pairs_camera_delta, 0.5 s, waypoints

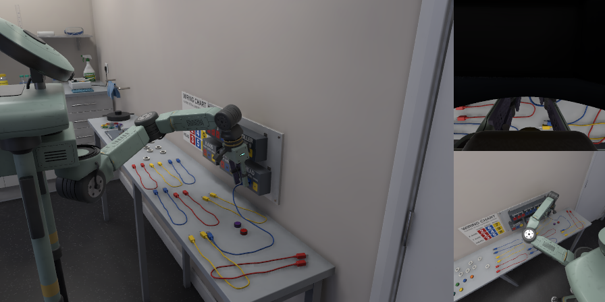R 55 103 1299, 21 87 46, 50 31 -81, 28. Base. Camera 678, 1 -94 -34

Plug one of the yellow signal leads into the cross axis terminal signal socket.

position x=-68 y=-36 z=-32 rotation rx=+0.2 ry=-10.2 rz=-4.8 | base forward=+0 left=+0 turn_left=+0.0
